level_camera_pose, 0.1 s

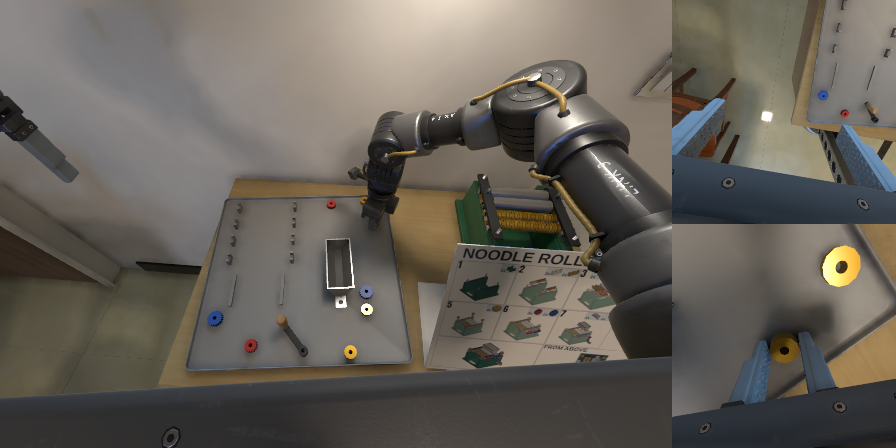R 109 649 446, 0 100 0, 48 0 88, 30. L -420 275 277, 0 100 0, 99 0 -12, 110. Base. Head -3 56. Camera 670, 0 83 56, 100 0 0
R527662361500600500548500588030 L395569319500600500599500488110 B500500500 E500500

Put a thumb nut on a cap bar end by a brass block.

R527662362500600500548500588000
